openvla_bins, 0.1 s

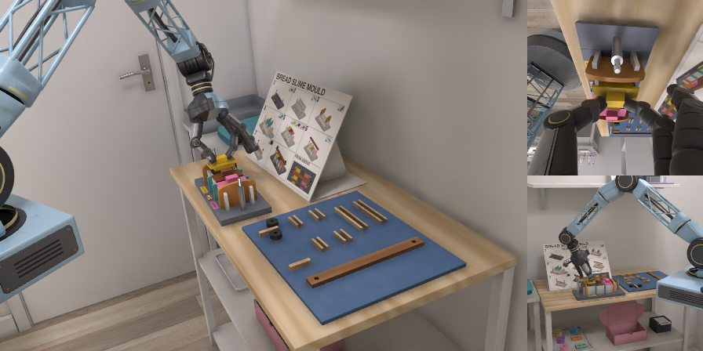R -124 -61 1398, 27 96 0, 92 -26 28, 25, tips 0 -25 175, 30 95 176, 0 23 177, -30 95 176. Camera 633, -11 -90 -42

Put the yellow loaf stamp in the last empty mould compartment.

128 129 129 128 128 128 18 128 128 128 128 128 128 128 128 128 128 128 128
